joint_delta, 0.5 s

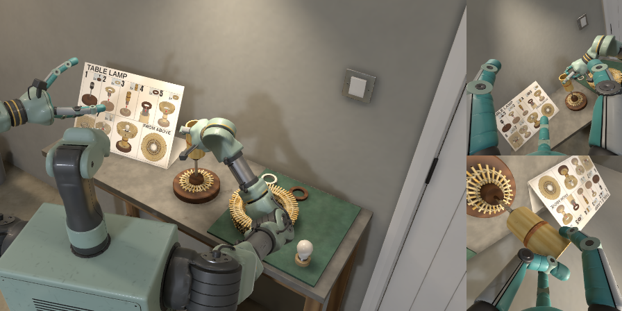R joints 59 16 -36 106 69 -101 52, 643 -24 232, 70 45 -55, 47 29 83, 55, tips 0 28 103, 34 17 151, -36 17 152. L joints 65 69 -17 142 -124 65 -66, 430 203 463, 79 -61 -7, -61 -79 0, 142, tips 0 82 147, 71 -41 147, -71 -41 147. Torso joints 335. Base. Camera -455 -330 1034, 78 14 -61, 19 -98 3

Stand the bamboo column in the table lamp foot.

R383502494487382628403485t500500500i487498498m512499498 L499500500500500499500500 B500500500
